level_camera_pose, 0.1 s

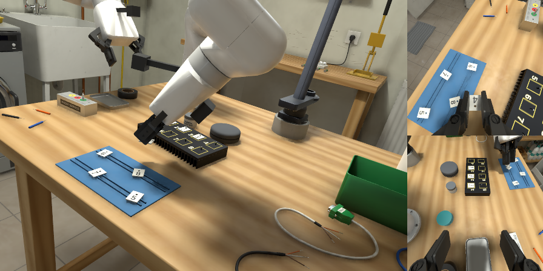R -186 161 809, 45 77 -45, -68 -3 -73, 80. L -67 225 516, -56 82 11, 20 0 98, 19. Camera 304, 6 40 92, 99 -15 0
R454540452545577455432497427080 L483556379444582511520500598019

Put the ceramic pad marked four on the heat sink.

R453540452545577455432497427080 L488556382442582500502501600014
